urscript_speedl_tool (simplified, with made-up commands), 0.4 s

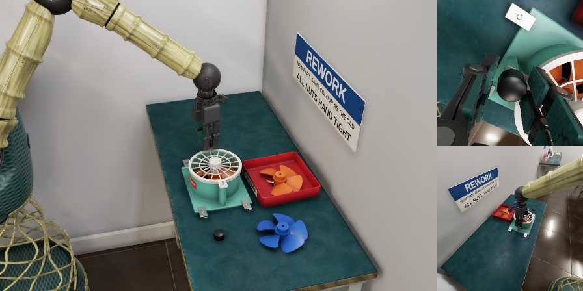R -36 912 1319, 0 100 0, 45 0 -89, 37. Camera 1025, 0 58 82, 100 0 0

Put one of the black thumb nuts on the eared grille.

speedl(in_tool([-0.001, 0.001, 0.000, -0.01, 0.00, -0.16]), a=5)
rq_move(166)
